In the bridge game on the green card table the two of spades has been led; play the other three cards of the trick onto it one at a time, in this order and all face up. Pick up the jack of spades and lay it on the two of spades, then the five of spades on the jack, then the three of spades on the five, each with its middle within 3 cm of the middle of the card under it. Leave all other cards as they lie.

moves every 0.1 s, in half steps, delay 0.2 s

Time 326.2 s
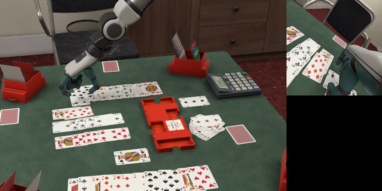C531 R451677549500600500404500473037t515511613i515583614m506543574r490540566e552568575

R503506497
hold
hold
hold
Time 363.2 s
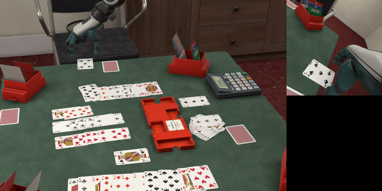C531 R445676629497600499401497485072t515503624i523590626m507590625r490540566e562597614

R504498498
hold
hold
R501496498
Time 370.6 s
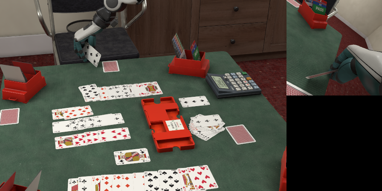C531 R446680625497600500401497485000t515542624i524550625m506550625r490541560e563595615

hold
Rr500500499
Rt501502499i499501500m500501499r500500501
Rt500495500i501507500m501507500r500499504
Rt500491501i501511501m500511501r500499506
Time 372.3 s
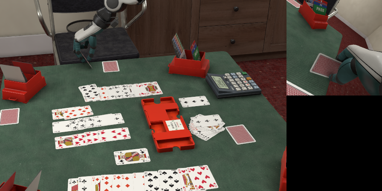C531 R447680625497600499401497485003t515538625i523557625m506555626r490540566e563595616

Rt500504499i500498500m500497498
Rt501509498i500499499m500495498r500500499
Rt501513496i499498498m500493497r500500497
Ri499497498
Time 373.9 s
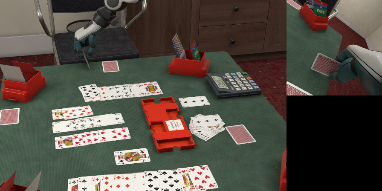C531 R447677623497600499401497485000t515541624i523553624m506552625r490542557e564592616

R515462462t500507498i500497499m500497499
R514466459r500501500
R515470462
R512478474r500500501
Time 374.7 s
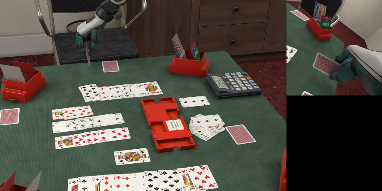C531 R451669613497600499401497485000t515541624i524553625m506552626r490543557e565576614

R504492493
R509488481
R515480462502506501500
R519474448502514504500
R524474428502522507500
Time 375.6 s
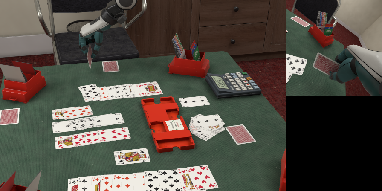C531 R458664592491600502401491506000t515541624i524553625m506552626r490543557e562551586

R535488403504536511500
R539492404505538510500
R537494400505538510500i499495498
R537494400505538510500
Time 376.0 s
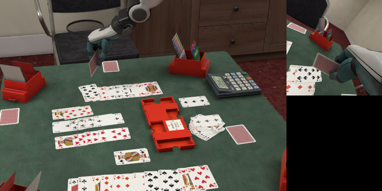C531 R464662577485599505405484528000t515541625i524553625m507552626r490543556e561546543

R539498398505538510500
R539500398505536510500
R539500398505536510500
R536500398506536511500
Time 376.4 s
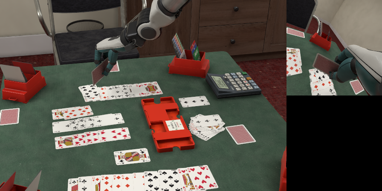C531 R471662557480597511417477552000t515541625i524553625m507552626r490543556e572557501

R538502393506536511500
R537502397504536511500
R537504400504536511500
R539506398505538510500
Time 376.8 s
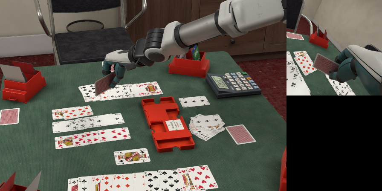C531 R479661535476595520438470572000t515541625i524553625m507552626r490543556e592586470

R539508401505538510500
R539510404503536508500
R538512405503536508500
R538514405503534508500
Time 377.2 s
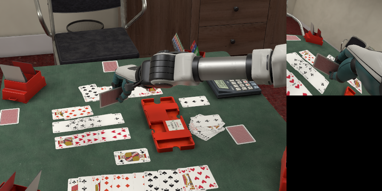C531 R487662514475593528461464585000t515541625i524553625m507552626r490543556e606608461

R537518407502528507500
R536524414502520504500
R527530433500510500500
R520532453500504497500
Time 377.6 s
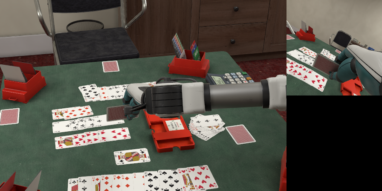C531 R494665495475591534481461590000t515541625i524553625m507552626r490543556e609616461

R512528471t501508497i499496498m499496498
R506520484t500506498i499497499
R504510493r500500501
R503502500m499497499e497510503
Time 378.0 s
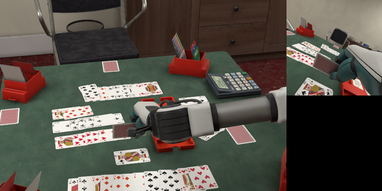C531 R496671488476591535483461590000t516541625i524553625m507552626r490543556e609619461

hold
hold
hold
hold
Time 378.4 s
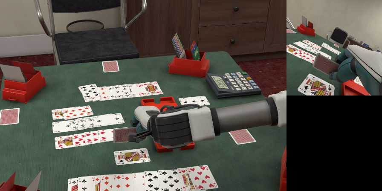C531 R496672488477591535482461590000t515541625i524553625m506552626r490543557e609620462

hold
R500498503
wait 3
R502510504
R502524504
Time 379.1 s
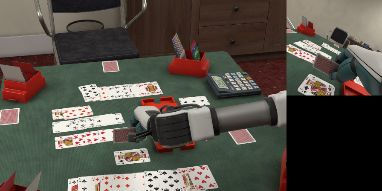C531 R496672488477591535482461590000t515541625i524553625m506552626r490543557e609620462

R502528504
R503524503
R502518501
R502512501
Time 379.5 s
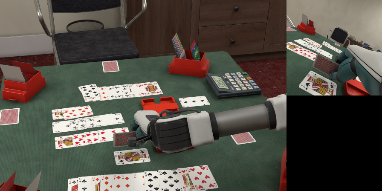C531 R496677488477591535482461590000t515541625i524553625m506552626r490543557e609623462

R502504501
R502500501
hold
hold
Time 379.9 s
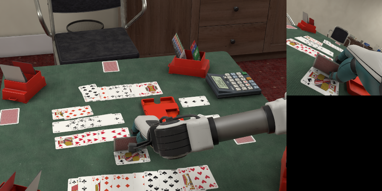C531 R496680488477591535482461590000t515541625i524553625m506552626r490543557e608624463

hold
R500494503488504492500t500503499i499498499m500499499
R499492504479506484500t501500500i500499500m500499500
R496492507472508481500t500498500i500502500m500502500
R498496506472508481500t500496500i500505500m500504500
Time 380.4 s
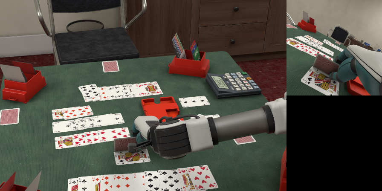C531 R496679489482594528483468593000t516540625i523553625m506552626r490543557e606619463

R499496504482506487500t499492500i501509500m500511500r500499502
Ri500508500m500509499r500499505
Ri500504500m500505499r500499505
R502496501r500499505
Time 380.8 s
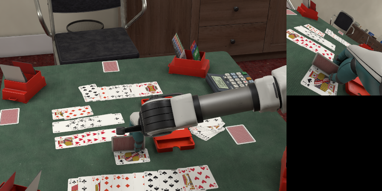C531 R496680489492598516484483597012t515534625i524561625m506561626r490542559e600611465

Rt500500499r500499504
Rr500499504
hold
R502496501490500496500
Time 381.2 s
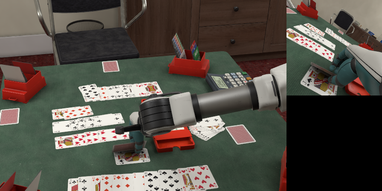C531 R496679489492598516484483597014t515532624i524562625m506562625r490541565e600611465

R500496503478500491500
R499498504472500489500e481462507
R500500503474500490500i500501500
R502502501483500493500t500504499i500499500m500498499r500500499
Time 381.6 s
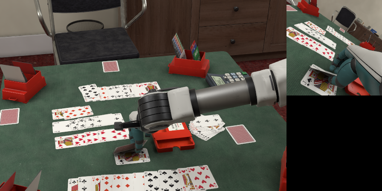C531 R496679489496600507484493598014t515532624i524562625m506562625r490540566e598606465

R500502500488500495500t500499500i500501500m501500500r501500500
R502502501494500498500t500503500i500499500m500498500r500500499
Rt501506498i499497499m500497499r500500497
Rt501508498i499496499m499496498
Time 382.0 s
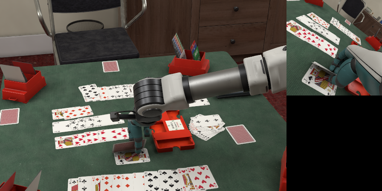C531 R496681488501600495484505599013t515533624i524562625m506561625r490540566e596602467

R500498500r500500497
Rt499494502i501502501m500503501r500500503
hold
R502496501
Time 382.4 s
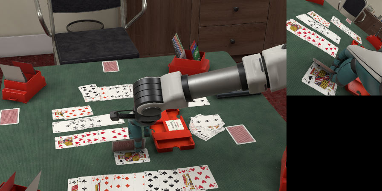C531 R496681488501600494484506599002t516540622i523558624m506557623r490540562e596602467

hold
hold
hold
hold
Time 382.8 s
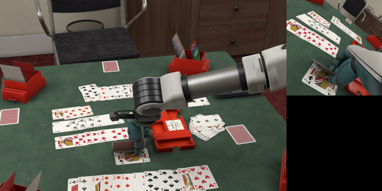C531 R496681488501600495484506599013t515533624i524561625m506561625r490540566e596602467

hold
hold
hold
Rt500496500
Rt500492501
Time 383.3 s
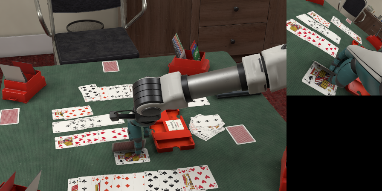C531 R496681488501600495484506599013t515533624i524561625m506561625r490540566e596602467

Rt499491501
Rt498489501
Rt497489501
Rt497488500
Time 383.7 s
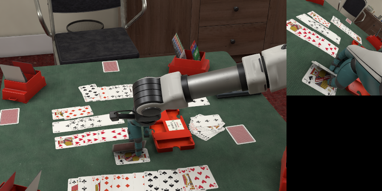C531 R496681488501600495484506599024t514522625i524561625m506561625r490540566e596602467

Rt498488500
Rt498488499
hold
Rt499493499
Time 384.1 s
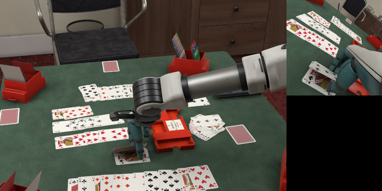C531 R496681488501600495484506599037t511509626i524561625m506561625r490540566e596602467

Rt499496500
hold
Rt500498500
Rt500496500
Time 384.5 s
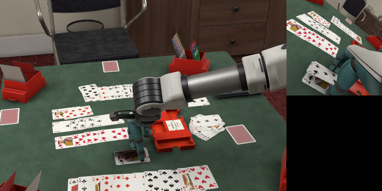C531 R496681488501600495484506599044t510502625i524561625m506561625r490540566e596602467

Rt499495499
hold
Rt499495499
hold
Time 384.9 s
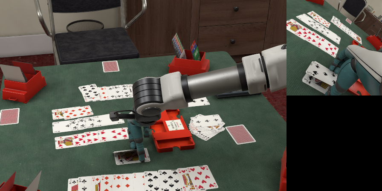C531 R496681488501600495484506599049t509497624i524561625m506561625r490540566e596602467

hold
Rt500497499
Rt500496499
hold
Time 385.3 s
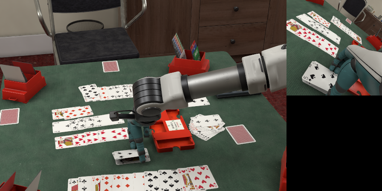C531 R496681488501600495484506599053t508493623i524561625m506561625r490540566e596602467

hold
Rt499498499
hold
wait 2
R502494501t500501500
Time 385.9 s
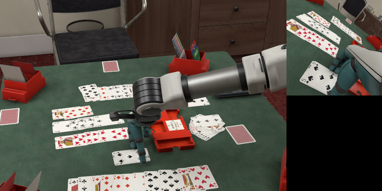C531 R496681488501600495484506599057t508489622i524561625m506561625r490540566e596602467

R502488501t500501501
R502478504
R502470504
R502460507t500498499
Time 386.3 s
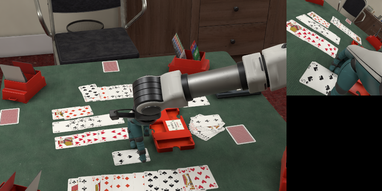C531 R496679488501600494484506599057t508489623i524561625m506561625r490540566e596601466

R503454508
R505464507
R503484503t500500501
hold
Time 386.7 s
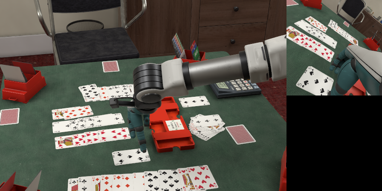C531 R497671490501600494484506598059t508487622i524561625m506561625r490540566e597596466

Rt500501501
hold
Rt501501501i500507502m500497498
Rt503501501i498518503m499486486
Rt506500501i497531502m499482468
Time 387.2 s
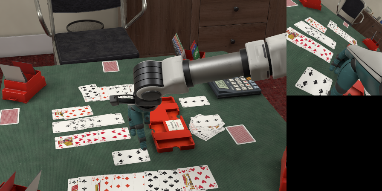C531 R496671490501600495484506599058t508488622i524561625m506561625r490540566e597596466

Rt506499500i495534498m500488459
Ri493526496m501496468
Rt502499500i494515496m501500483
Rm501499494
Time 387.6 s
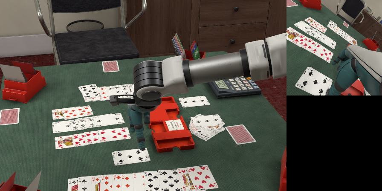C531 R496671490501600495484506599066t514489623i520596627m505543587r490540566e597596466

Rm500500495
R503494503500498500500
R505478512500490500500
R511462523500482500500
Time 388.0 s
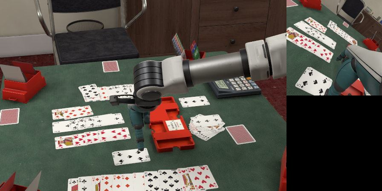C531 R496671490501600495484506598072t515488623i515606624m506543575r490540566e597596466

R516454533500472503500e536460484
R521456537500466503500
R524460542503462503500
R527466545503462503500
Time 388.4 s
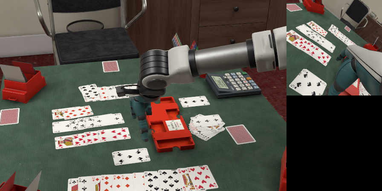C531 R499663496501600494465505594072t515488623i515606624m506544574r490540566e604587463

R531476549503462503500
R533480550502464501500
R533486553502464501500
R533488553502462504500
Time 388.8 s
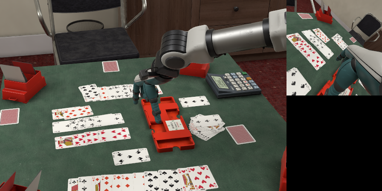C531 R505658505501600496441504581072t515488623i515606624m506544574r490540566e610573463

R535492552502462504500
R534494546502466501500
R522496530502478501500
hold
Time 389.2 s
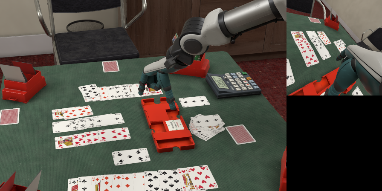C531 R511657515500600497424502565072t515488623i515606624m506544574r490540566e608551473

hold
R501496498
hold
hold
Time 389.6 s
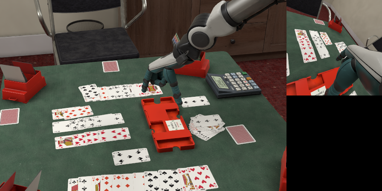C531 R513657517500600498420501560072t515488623i515606624m506544574r490540566e607546476

R516500522500486500500t500502501i500496502
R532502542500470500500t500512502i500482499
R540498554502464501500i500485500
R540496548502462501500t500513501i500489498
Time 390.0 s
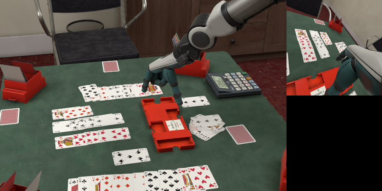C531 R515658520500600498416501555070t515489623i515604624m506544574r490540566e602536488

R540498546502460501500i500498498
R540498546500460503500
R542502543499462502500t500501497
R542506543499462502500t500500499
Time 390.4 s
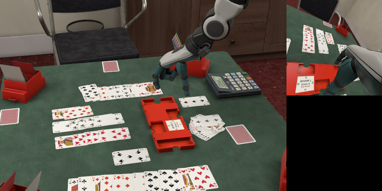C531 R523658530499600500404499529047t515504626i515588623m506544574r490540566e591520522

R542508543500462500500t500501497
R544508544500462500500t500501498
R544508544500464500500t499501498
R545508545500464500500t497500499
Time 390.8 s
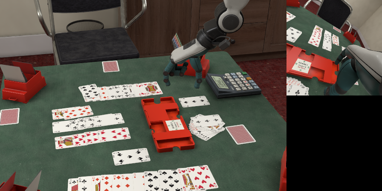C531 R532660540497600500400497499046t515505623i515588623m506544574r490540566e586517542

R545508545500466500500
R542508543499470502500t498500500
R536506535500480500500
R527504527500492500500
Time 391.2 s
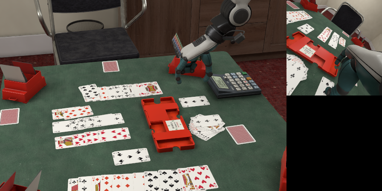C531 R541661549496600500403496474046t512505622i515588623m506544574r490540566e584517557

R515500513
hold
hold
hold
